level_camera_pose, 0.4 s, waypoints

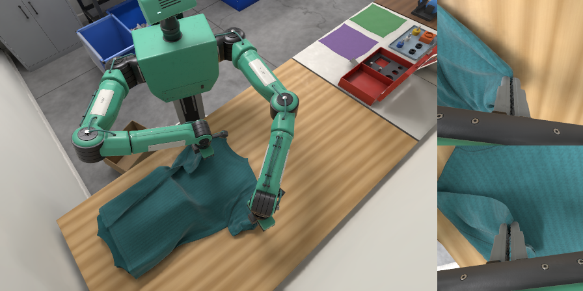R -129 998 555, -5 99 11, 45 12 -89, 4. L 88 1019 264, 0 100 0, 48 0 -88, 2. Base. Camera 1900, -6 86 51, 100 7 0
R468749389495599511545512411004 L522755316500600500548500412002 B500500500

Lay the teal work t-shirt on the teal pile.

R477753369494595529518530406002 L522755316500600500548500412001
